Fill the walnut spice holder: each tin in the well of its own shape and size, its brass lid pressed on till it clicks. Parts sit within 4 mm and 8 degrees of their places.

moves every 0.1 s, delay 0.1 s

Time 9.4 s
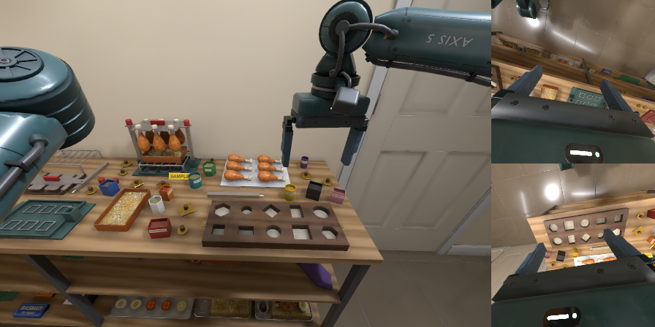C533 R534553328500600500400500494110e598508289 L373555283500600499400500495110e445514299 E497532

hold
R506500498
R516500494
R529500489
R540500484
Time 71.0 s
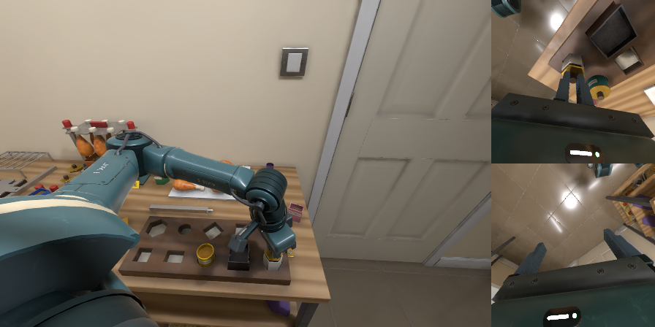C535 R626552232500600500417500555110e621531165 L519613315516598508456500590014e439556336 E534534

L501516501
L501521501500500500500
L501519501
hold
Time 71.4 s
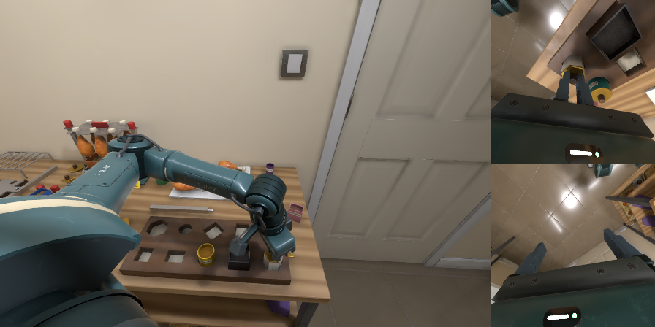C535 R626552232500600500417500555110e621531166 L519615316517598509456499590014e439558336 E534534

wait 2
L501511500
L500505500
L500500500
L500497499
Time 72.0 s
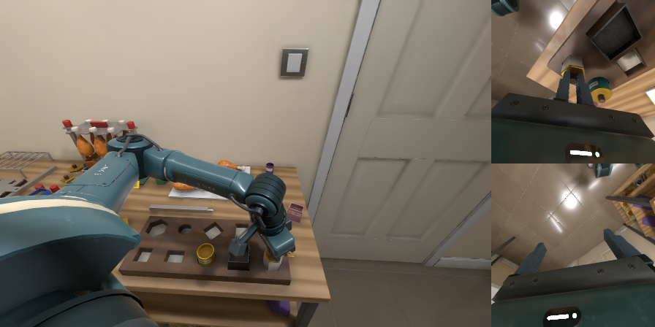C535 R626552232500600500417500555110e621531165 L519615315517598509456499590014e439557336 E534534

L500496499
hold
hold
hold
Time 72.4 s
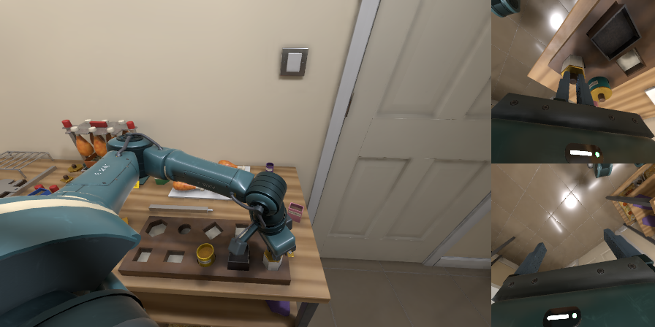C535 R626551232500600500417500555110e621531165 L519614315516598509456499590014e439557336 E534534

L500503500
L500506500500500500515
L500504500
L500501500
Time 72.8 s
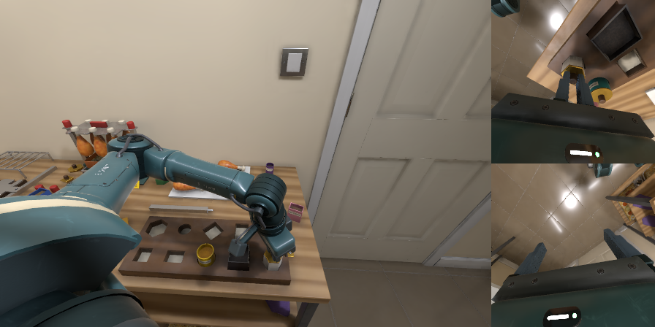C535 R626552232500600500417500555110e621531165 L519615315516598509456499590023e439558336 E534534

L500500500
L500499500
L500490501
L501481503500499501500
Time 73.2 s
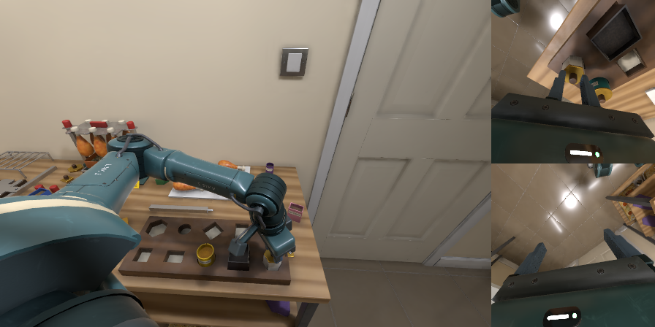C535 R626552232500600500417500555110e621531165 L519613315516598509456499590029e439557336 E534534

L505476509499496502500
L510478516497492504500
L515487526496488506500
L518498532495486507500
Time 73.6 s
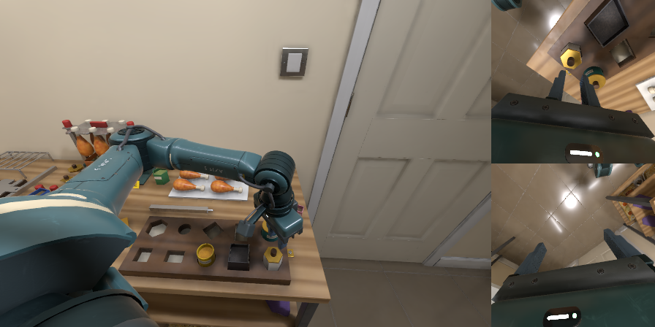C535 R626552232500600500417500555110e621531165 L522605322510599507447500585029e444553338 E534534

L519504535495485507500
L520506535494485507500
L520506535494484507500
L520506534494484507500
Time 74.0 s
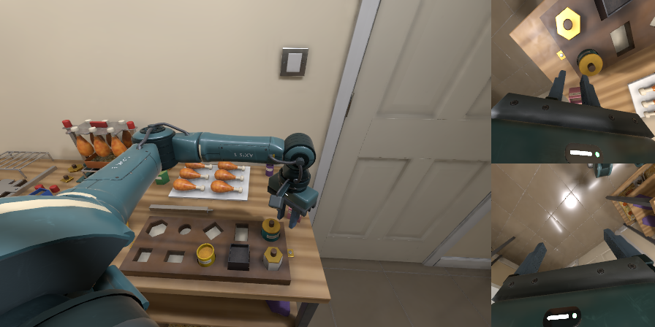C535 R626552232500600500417500555110e621531165 L530607336499600498430500571029e456554338 E534534

L521506535494484506500
L521507535493484505533
L520508533493485504500
L518510530494486504500
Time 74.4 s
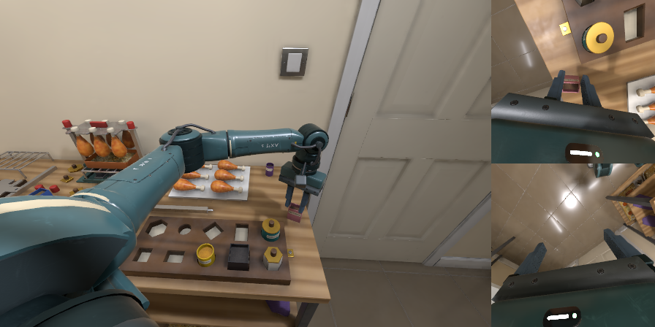C535 R626552232500600500417500555110e621531165 L539610351492599486415500553040e471554337 E534534

L513513521496490503500
L507514512498494502500
L502510505
hold
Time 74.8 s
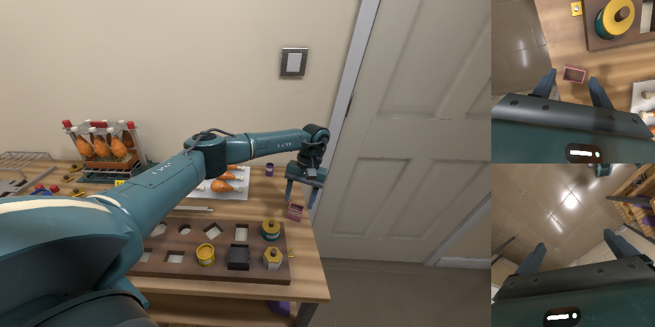C535 R626552232500600500417500555110e621531165 L542615357490598481410500544062e480556334 E534534

L500501501
hold
hold
L499510499500500499500
L497520499
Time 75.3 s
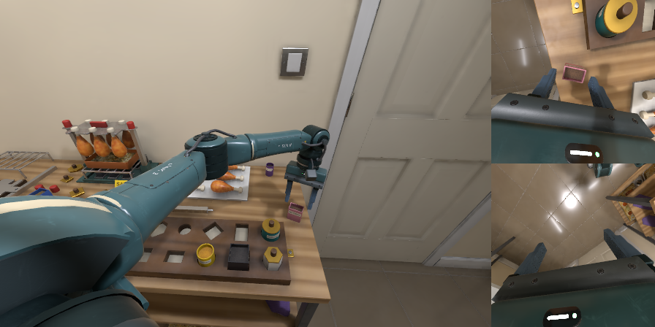C535 R626552232500600500417500555110e621531165 L542616357491598482410500544062e480557334 E534534

L497522499
L499517499
L500510498
hold
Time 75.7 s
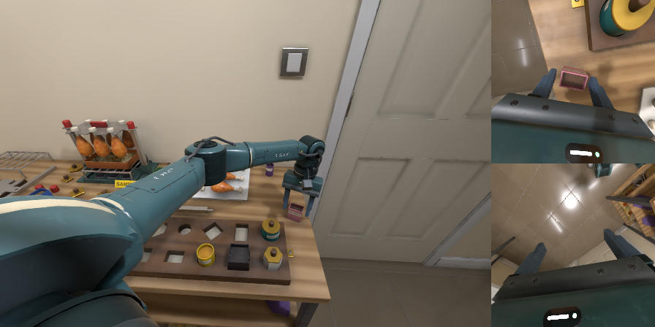C535 R626552232500600500417500555110e621531165 L541623356491598481410500544062e479560334 E534534

L500500500
L500500500500500500460
L500500500500500500460
L500500500500500500460
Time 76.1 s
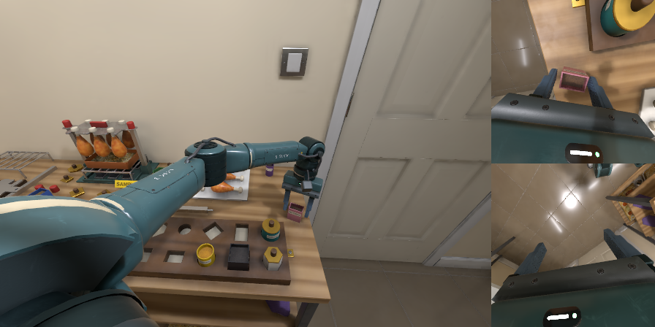C535 R626552232500600500417500555110e621531165 L542624356491598481410500544055e479560334 E534534

L500500500500500500460
L500500500500500500490
L500500500500500500490
L500500500500500500490
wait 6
L500490501
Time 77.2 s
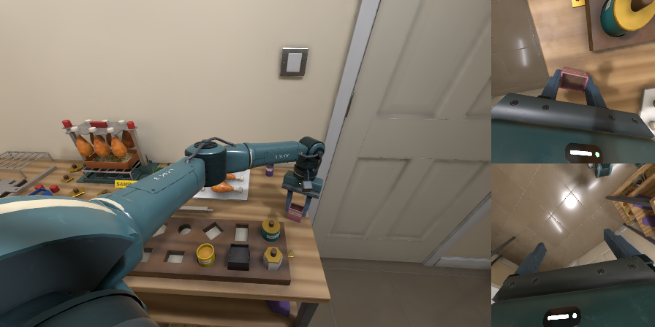C535 R626552232500600500417500555110e621531165 L542624356491598481410500544043e479560334 E534534

L501479502
L500464503
L497455502
L488456498499498500500
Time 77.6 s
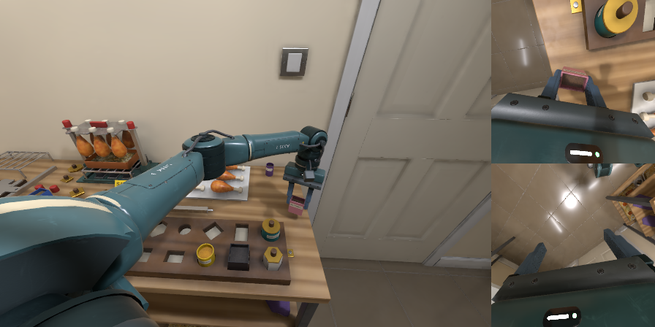C535 R626552232500600500417500555110e621531165 L541611357491598482410501544043e478554335 E534534

L478466493499497500500
L465479487500496500500
L457490482500495501500
L451499478499494501500
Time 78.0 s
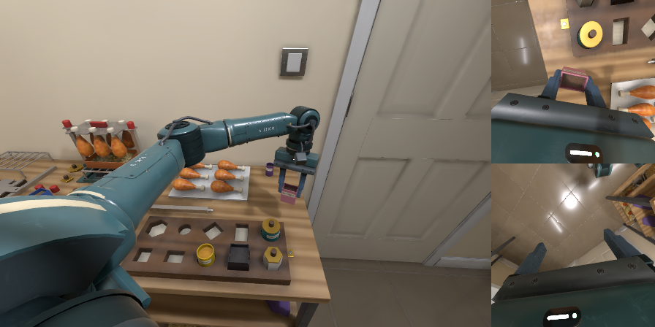C535 R626552232500600500417500555110e621531165 L531601353493598482408501540043e467551338 E534534

L451502478499493500500
L450503478499493500500
L451503477499494501500
L451503478499494501500e448496487
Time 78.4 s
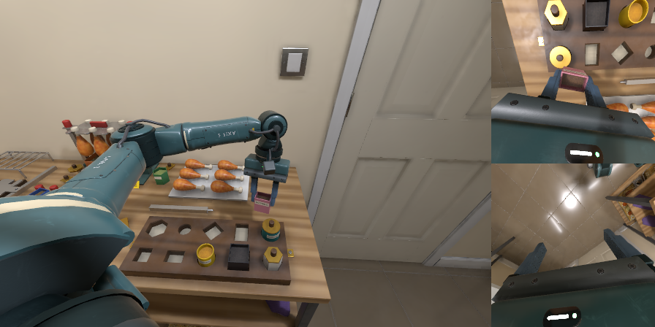C535 R626552232500600500417500555110e621531165 L510601344494598481405501531043e443552337 E534534

L450503478499493500500e446494482
L450502478499493500500
L451502478500494501500
L451503478500494501500
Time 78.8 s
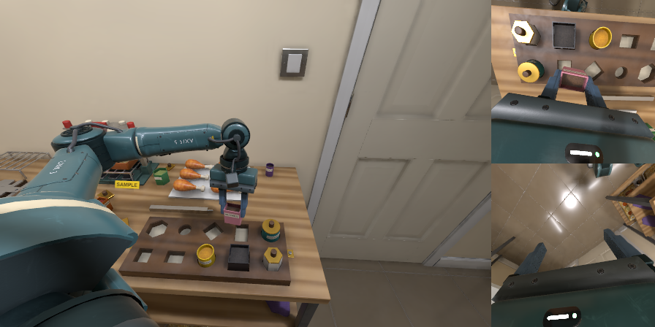C535 R626552232500600500417500555110e621531165 L487603334496598480402501521043e416550327 E534534

L451502478500494500500
L452502478499494500500
L452502479499494500500
L454506480499494500500
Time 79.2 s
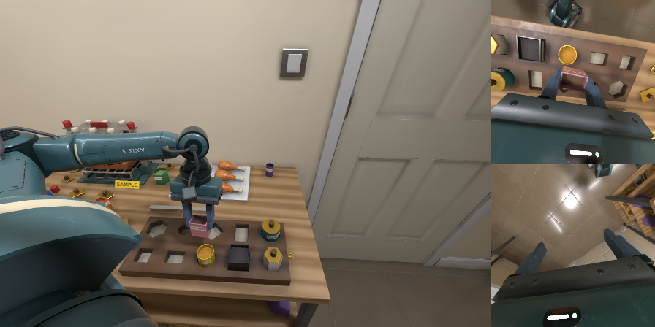C535 R626552232500600500417500555110e621531165 L467604324498598479401501513043e397545311 E534534

L458510481500494500500
L471513487500496501500e481492471
L485515494
L495510499
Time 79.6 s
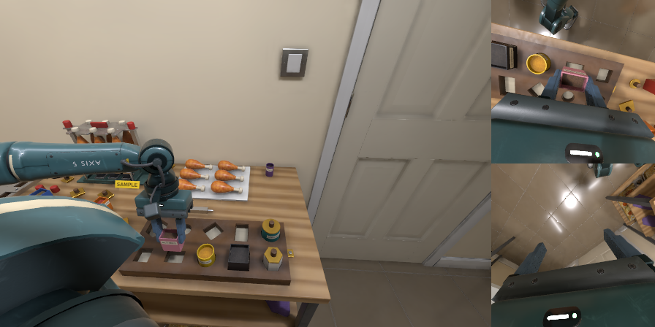C535 R626552232500600500417500555110e621531165 L454608319499598479400500507043e388540298 E534534

L499504500500500500500
L500500500
hold
L500501500
L499510499500499500500
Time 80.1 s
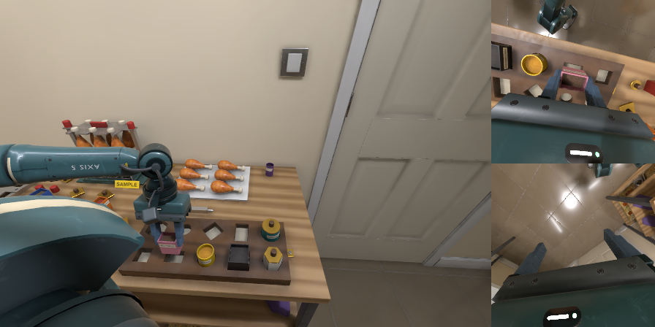C535 R626552232500600500417500555110e621531165 L454610318499598479400500507043e388540298 E534534

L499520498499499499500
L499525499
L499524500
L500519500
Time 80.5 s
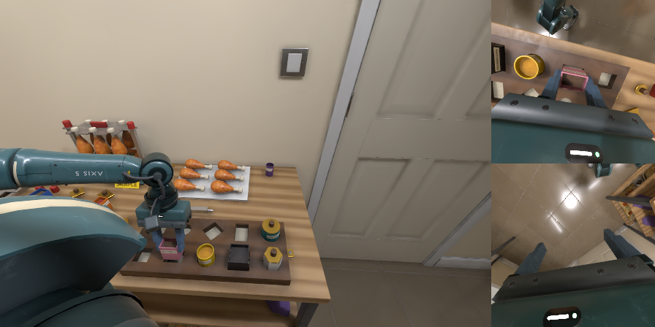C535 R626552232500600500417500555110e621531165 L454618318500598478400501506043e389541300 E534534

L500514500
L500507500
hold
L500503500500500500500
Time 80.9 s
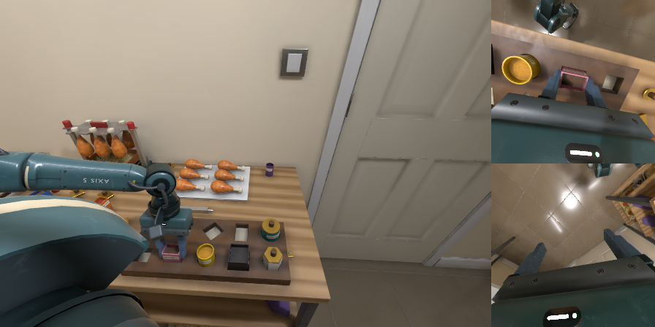C535 R625552232500600500417500555110e621531165 L454622318500598479400501506043e390541301 E534534

hold
hold
L500503500500500500512
hold
hold
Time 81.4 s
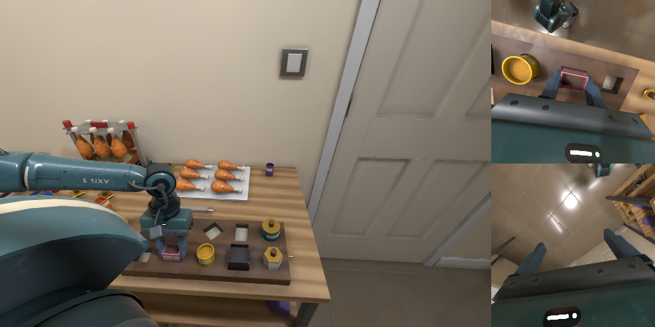C535 R626552232500600500417500555110e621531165 L454622318500598479400501506052e390541301 E534534

hold
hold
L500499500
L500497500
L500489500
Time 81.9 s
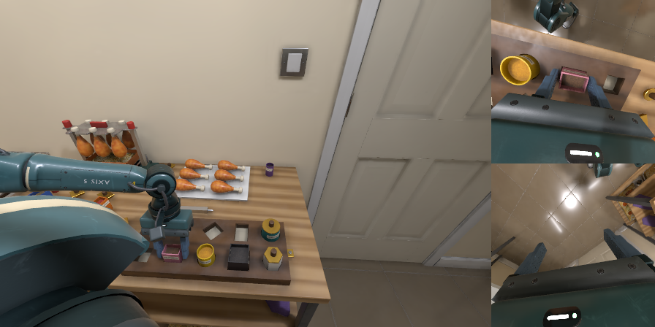C535 R626552232500600500417500555110e621531165 L454623318500598479400501506055e390541301 E534534

L499480500500499500497
L494471500500495500500
L489468501501491500500
L483477501502487500500
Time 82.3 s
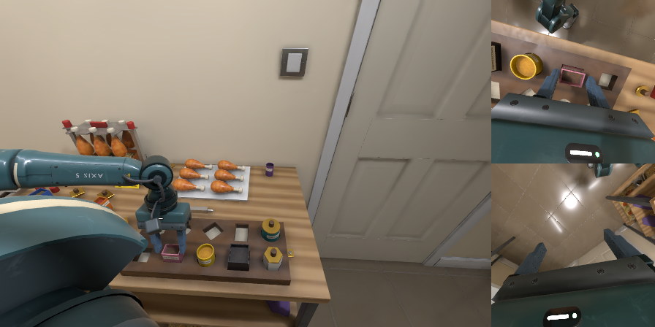C535 R626552232500600500417500555110e621531165 L452613318501598479400501501052e387538295 E534534

L479489502502484500500e488494470
L476497502502482500500
L476500502502482500500
L475502502502482501500
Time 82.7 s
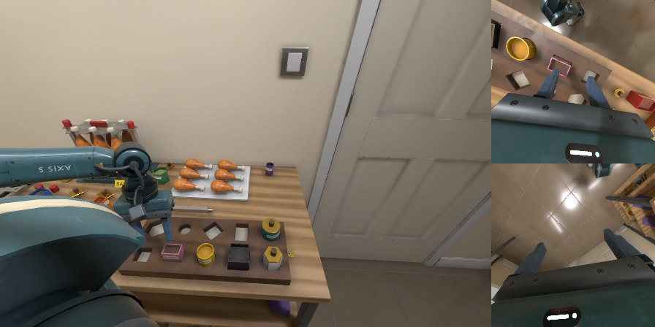C535 R625551232500600500417500555110e621531165 L443608319505598483402501478052e382534282 E534534

L475502502502482501500
L475502502502481502500
L476502502502481502500
L476502503502482501500
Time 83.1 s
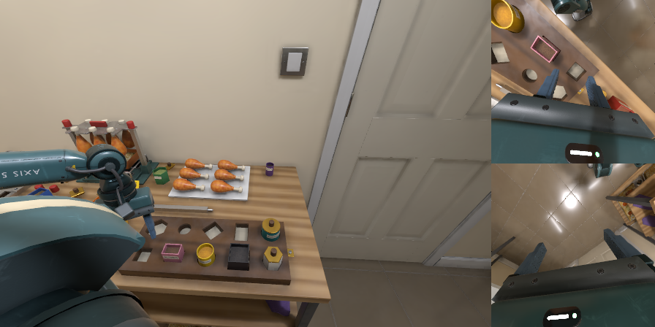C535 R626551232500600500417500555110e621531165 L433609320508599487412501453052e381531272 E534534

L475501503502482501500e498497479
L475501502502482502500e499497481
L475502502501482502500e499497483
L475502502501482502500e500498485
